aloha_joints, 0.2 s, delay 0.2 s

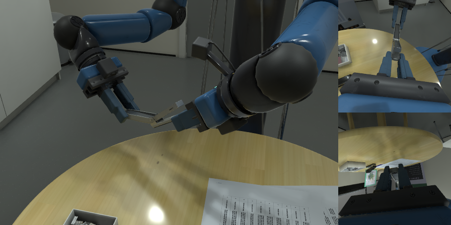R joints 28 4 98 55 -95 -80, 505 -238 85, 41 70 -58, -87 50 -1, 21. L joints -16 48 41 47 -100 80, 586 -97 146, -37 -65 -67, -87 50 0, 19. Torso joints 623. Camera 1100 5 499, -81 -21 -54, -25 97 0
[-0.278, 0.842, 0.724, 0.826, -1.749, 1.400, 0.21, 0.494, 0.061, 1.712, 0.956, -1.659, -1.393, 0.23, 0.623]

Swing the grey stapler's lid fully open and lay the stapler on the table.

[-0.276, 0.842, 0.720, 0.839, -1.750, 1.399, 0.00, 0.478, 0.060, 1.686, 0.944, -1.633, -1.402, 0.12, 0.623]
